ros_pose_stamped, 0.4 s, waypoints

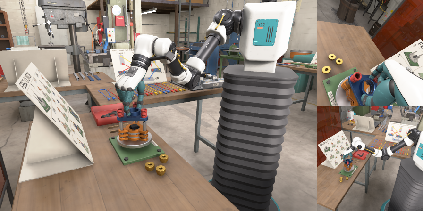R 584 -373 139, 0 1 -100, 99 -14 -1, 24, tips 15 20 124, 14 74 125, 6 45 63, -10 43 56, -22 42 51. Base. Camera 1135 -44 373, -87 -38 -33, -40 92 1
pose: {position: {x: 0.5835, y: -0.3730, z: 0.1388}, orientation: {x: -0.754, y: -0.657, z: -0.001, w: 0.005}}
gripper: {position: 0.0241}
thumb: {thumb_x: 0.0146, thumb_y: 0.0202, thumb_z: 0.1242}
index: {index_x: 0.0139, index_y: 0.0740, index_z: 0.1253}
middle: {middle_x: 0.0061, middle_y: 0.0446, middle_z: 0.0631}
ring: {ring_x: -0.0102, ring_y: 0.0426, ring_z: 0.0561}
little: {little_x: -0.0220, little_y: 0.0419, little_z: 0.0509}
base: {forward: 0.0000, left: 0.0000, turn_left: 0.000}

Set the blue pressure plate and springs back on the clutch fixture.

pose: {position: {x: 0.5827, y: -0.3727, z: 0.1268}, orientation: {x: -0.757, y: -0.653, z: -0.001, w: 0.004}}
gripper: {position: 0.0085}
thumb: {thumb_x: 0.0162, thumb_y: 0.0481, thumb_z: 0.1162}
index: {index_x: 0.0185, index_y: 0.0454, index_z: 0.1161}
middle: {middle_x: 0.0061, middle_y: 0.0446, middle_z: 0.0630}
ring: {ring_x: -0.0105, ring_y: 0.0421, ring_z: 0.0559}
little: {little_x: -0.0216, little_y: 0.0419, little_z: 0.0508}
base: {forward: -0.0008, left: 0.0000, turn_left: 0.000}
